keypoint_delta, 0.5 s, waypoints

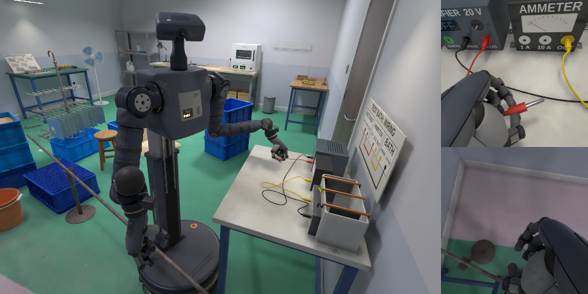R -137 540 432, 59 78 22, -48 56 -68, 11, tips 17 29 106, 17 65 108, 7 43 74, -10 41 66, -21 39 60. L 357 631 1129, -13 90 -41, -97 -19 -13, 3, tips 18 -34 106, 18 -58 108, 7 -44 64, -10 -40 58, -21 -40 53. Base. Camera 699, 2 44 90, 100 -4 0

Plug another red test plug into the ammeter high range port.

R500500500502498504498503498t500500500i500500500m500500500r500500500l500500500 L521505480523492478510494488t500498499i501504498m500500500r500499500l500500500 B500500500
